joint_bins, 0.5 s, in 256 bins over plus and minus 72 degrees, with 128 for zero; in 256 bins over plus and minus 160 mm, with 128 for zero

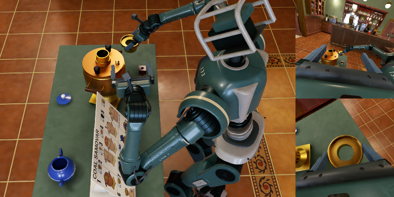R joints 84 50 -105 82 -114 35 34, 642 -290 140, 62 14 -77, 22 -97 1, 101. L joints 42 43 32 134 -74 86 10, 325 235 557, 57 -82 -7, -82 -57 3, 110. Torso joints 392. Base. Camera -147 1010 1462, 30 -57 -76, -88 -47 0

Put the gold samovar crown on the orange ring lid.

146 122 135 132 150 147 109 210 128 128 128 128 128 128 128 255 128 128 128 128
